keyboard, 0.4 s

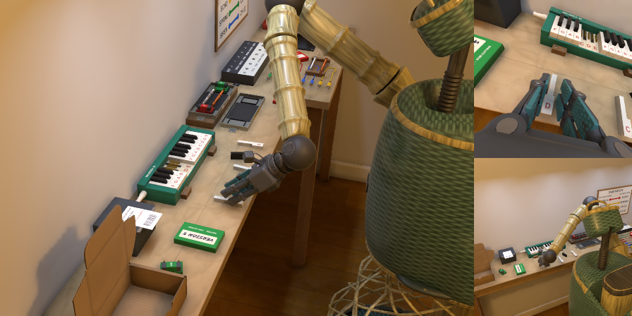R 17 934 1273, -69 69 20, 28 0 96, 23. Camera 973, 2 54 84, 100 -3 0

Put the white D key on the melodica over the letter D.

> a4 r13 w13 x12
